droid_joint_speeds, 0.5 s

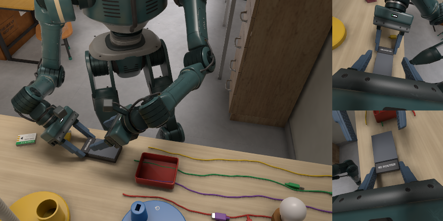R joints -5 14 15 119 55 -94 126, 393 -229 20, 37 57 -73, 84 -54 0, 59. L joints 53 -8 -51 58 -96 86 -73, 424 -174 83, -42 -64 -64, -84 55 0, 80. Torso joints 357. Base. Camera 956 -160 676, -68 23 -70, 31 95 1

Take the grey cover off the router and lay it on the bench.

[0.01, 0.00, 0.00, 0.02, 0.00, -0.02, 0.02, 0.59, -0.09, -0.07, -0.08, -0.19, -0.05, -0.16, -0.16, 0.27, 0.001, 0.000, 0.000, 0.000]
